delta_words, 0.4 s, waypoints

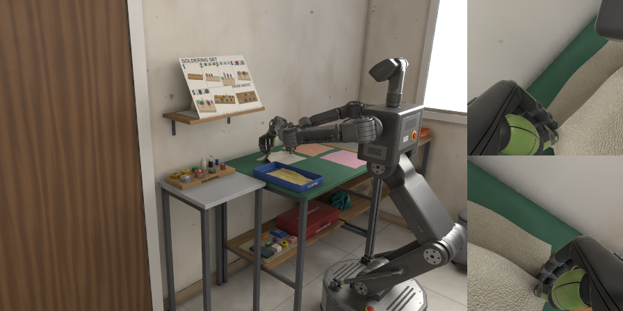R 349 691 2199, 1 100 1, -53 0 85, 0, tips 15 40 125, 21 56 125, 4 53 126, -13 47 122, -28 49 109. L 201 649 2066, -2 100 1, 51 2 -86, 0, tips 17 -37 125, 23 -50 126, 4 -46 125, -12 -47 122, -28 -49 109. Base. Camera 711, 0 31 95, 100 0 0

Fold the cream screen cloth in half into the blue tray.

R right 4 up 22 tipaway 0 open 1t502520492i500491496m501492496r500500500l500500500 L right 1 up 3 tipaway 0t501482492i497512495m500504498r500499500l500500500 B500500500
